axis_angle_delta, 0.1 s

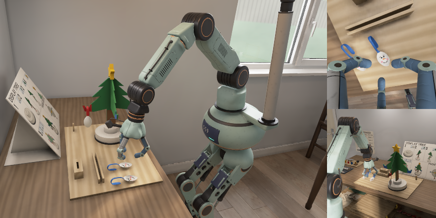R 553 170 840, 17 4 -98, -75 -64 -16, 49, tips 0 -32 133, 28 16 133, -28 16 133. Base. Camera 799 916 1372, -42 -82 -39, -90 42 9

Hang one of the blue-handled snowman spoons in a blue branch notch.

position: -0.1 0.1 -0.9; rotation: -0.82 -0.05 0.57 0.3; gripper: 4.9; thumb: 0.0 -0.1 0.1; index: 0.1 0.0 0.0; middle: 0.0 -0.1 0.0
